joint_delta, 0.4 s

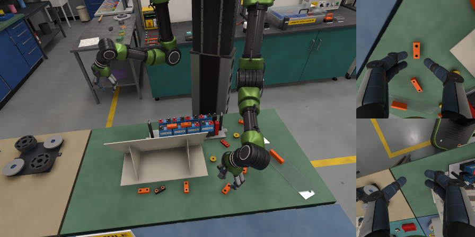R joints 33 -12 130 -24 -85 -146, 340 -439 265, 0 0 -100, -31 95 0, 38, tips 0 -28 146, 12 26 147, -12 26 146. L joints 15 15 69 31 -107 52, 519 282 84, 5 1 -100, -41 -91 -3, 33, tips 0 26 145, 12 -25 146, -12 -25 146. Torso joints 813. Base. Camera 973 317 859, -64 -35 -69, -42 91 -7

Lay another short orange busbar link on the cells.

R500500500500500500499t500500500i500500500m500500500 L505530399516564525501t500499499i500500500m500500499 B500500500
